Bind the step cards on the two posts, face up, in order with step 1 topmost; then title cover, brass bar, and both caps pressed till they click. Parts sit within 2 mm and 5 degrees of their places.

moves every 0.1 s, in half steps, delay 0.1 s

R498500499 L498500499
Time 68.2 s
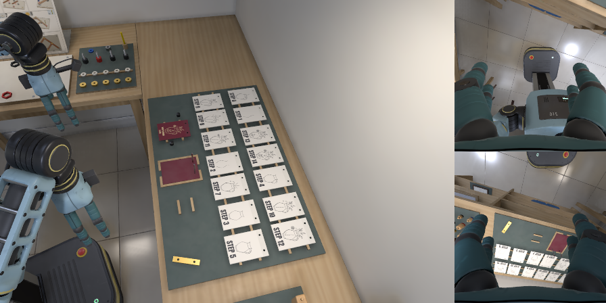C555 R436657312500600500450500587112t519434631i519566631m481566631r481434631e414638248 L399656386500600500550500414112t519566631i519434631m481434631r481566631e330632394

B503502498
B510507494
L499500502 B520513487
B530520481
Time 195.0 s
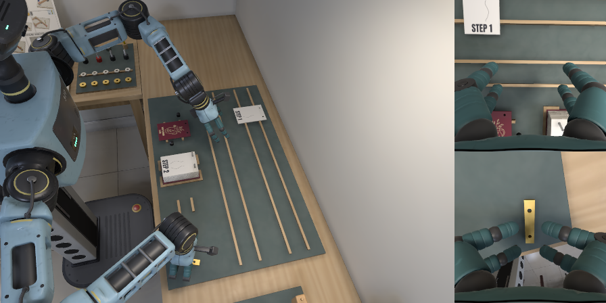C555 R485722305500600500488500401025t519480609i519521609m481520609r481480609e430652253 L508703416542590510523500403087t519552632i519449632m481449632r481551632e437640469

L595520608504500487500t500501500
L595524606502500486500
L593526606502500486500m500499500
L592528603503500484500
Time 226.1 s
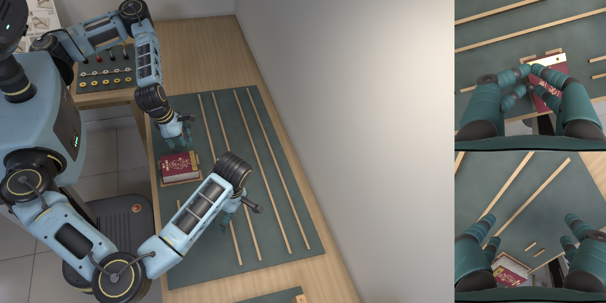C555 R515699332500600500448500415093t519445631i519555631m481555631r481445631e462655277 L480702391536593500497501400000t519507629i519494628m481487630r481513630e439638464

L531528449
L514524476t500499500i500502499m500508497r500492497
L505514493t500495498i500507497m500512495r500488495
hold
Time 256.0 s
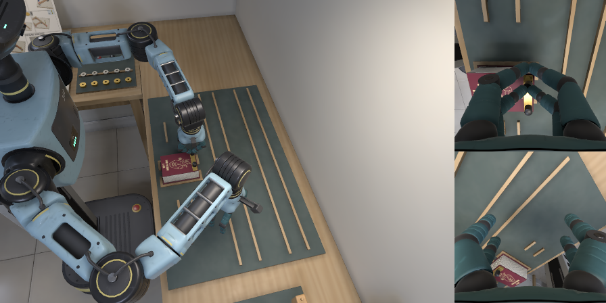C555 R514699332500600500448501415093t519445631i519555631m481555631r481445631e462654277 L484709396495598519597500523000t519504631i519492631m481488629r481504629e446647449

hold
L499520504t500498499
hold
hold
L499522504
L497524504i500503498
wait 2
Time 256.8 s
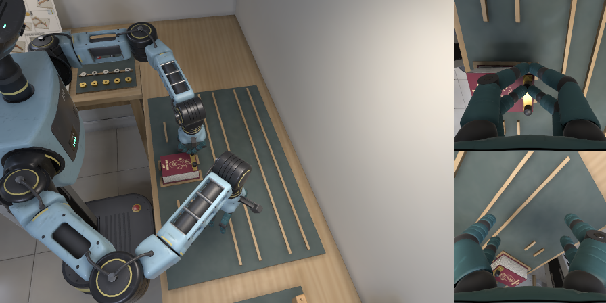C555 R514699332500600500448501415093t519445631i519555631m481555631r481445631e462654277 L484709396495598518597500523000t519505631i519492630m481488628r481503628e446647450

L499510504
L499496504
L499480504
L498468500
L501466484
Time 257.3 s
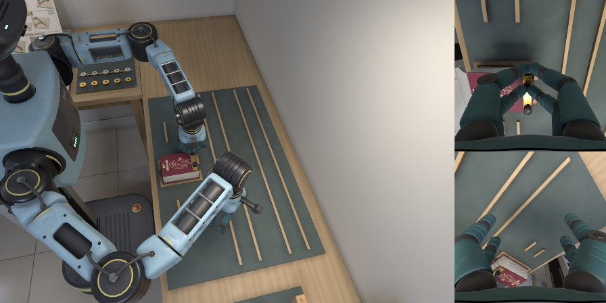C555 R515699332500600500448500415093t519445631i519555631m481555631r481445631e462654277 L484708396495598519597501523000t519505631i519491630m481487629r481503629e446647450

L502474464t500499499
L507488446
L512496441
L510508453t500498499
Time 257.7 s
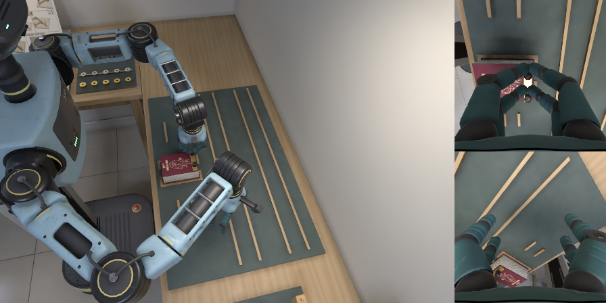C555 R514699332500600500448500415093t519445631i519555631m481555631r481445631e462654277 L485704391495598520597500523000t519505630i519492630m481489630r481503629e447645444

L505516468
L501518484
L499516496
L498516500
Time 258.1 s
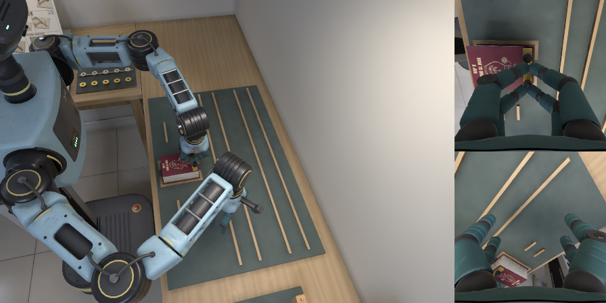C555 R515699332500600500448500415093t519445631i519555631m481555631r481445631e462654277 L487706384495598520597500523000t519505630i519492630m481489630r481503629e447646437

L498520502
L498522502
L497520504t500497499
L495522503i500504499
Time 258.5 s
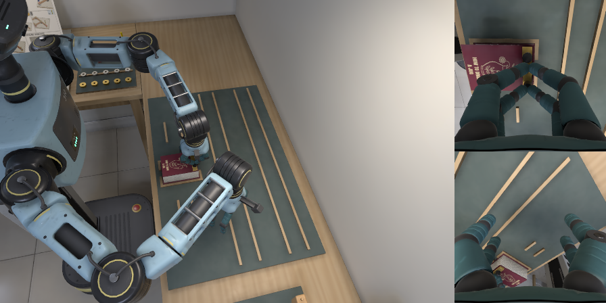C555 R514699332500600500448500415093t519445631i519555631m481555631r481445631e462654277 L487708384495598520597500523000t519505630i519492630m481489629r481503629e448647437

L495524503
L497524504
L499522504
L499520504
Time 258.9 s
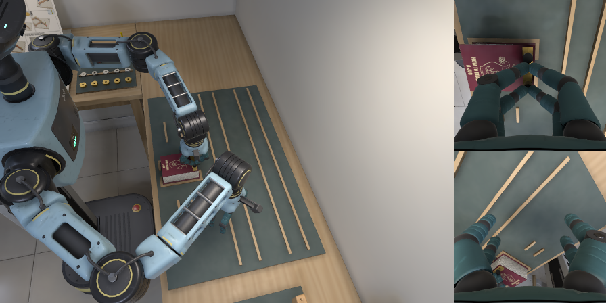C555 R514699332500600500448500415093t519445631i519555631m481555631r481445631e462654277 L487709384496598519597500523000t519505630i519492630m481489628r481504629e448648437

Lt500498499
L497520504
hold
hold
L497522504
L497524504
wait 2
L497504504t500502500i500499500m500499502r500502502
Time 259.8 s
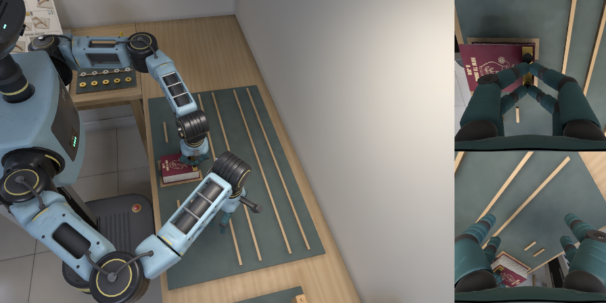C555 R514699332500600500448501415093t519445631i519555631m481555631r481445631e462654277 L487709384496598518597500523000t519505630i519492630m481488628r481504628e448648438

L497482504t500517503i500485502m500487504r500517504
L497456506t500531502i500469501m500473503r500533503
L495430507t500533501i500466500m500470502r500537502
L487416518t500525498
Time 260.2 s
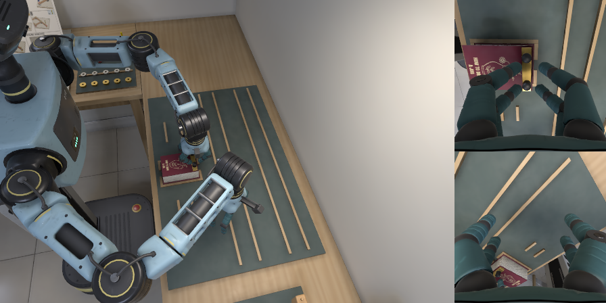C555 R515699332500600500448500415093t519445631i519555631m481555631r481445631e462654277 L487706385495598519597500523035t519525633i519475632m481474632r481522632e447647438

L483420529t500513498i500487499
L481434537
L484452536
L487472526e492476521
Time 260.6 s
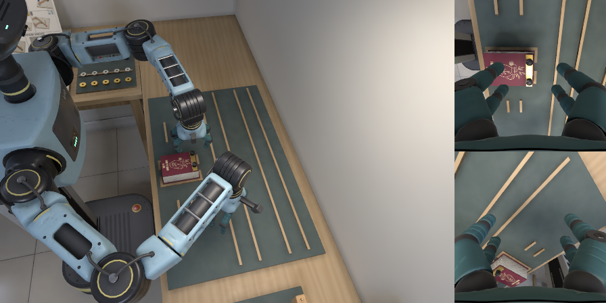C555 R514699332500600500448500415093t519445631i519555631m481555631r481445631e462654277 L485693389496598520597500523071t519544631i519457631m481458631r481542631e446640442

Lm500499500e497486508
Lt500499500i500501500
L498498502
hold
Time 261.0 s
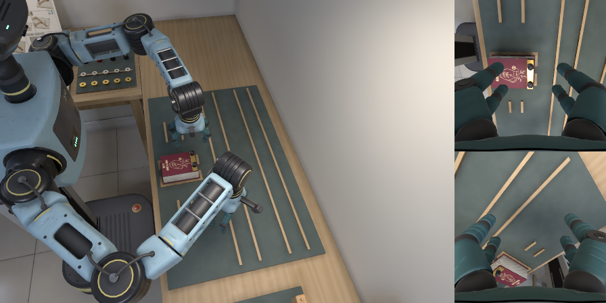C555 R515699332500600500448500415093t519445631i519555631m481555631r481445631e462654277 L484690391495598520597500523071t519544631i519456631m481458631r481542631e445637445

hold
hold
hold
hold
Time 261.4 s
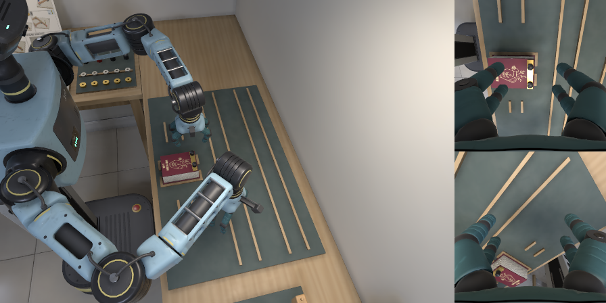C555 R515699332500600500448500415093t519445631i519555631m481555631r481445631e462654277 L484690391495598520597500523070t519543631i519457631m481458631r481542631e445637445

hold
hold
hold
hold
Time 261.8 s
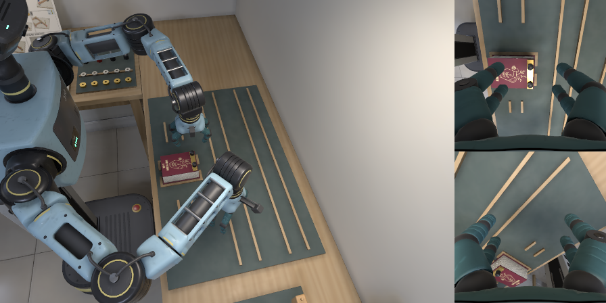C555 R515699332500600500448500415093t519445631i519555631m481555631r481445631e462654277 L484690391495598520597500523070t519543631i519457631m481458631r481542631e445637445

done
